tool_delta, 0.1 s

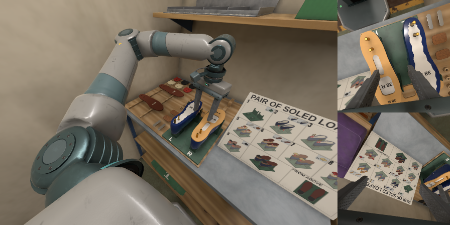R 405 154 31, 14 84 53, -97 0 26, 128. L 153 355 368, 0 100 0, -61 0 79, 69. Base. Camera 541, 0 69 72, 100 0 0

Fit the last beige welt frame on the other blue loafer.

R500500500 L479543494500500522500 B500500500
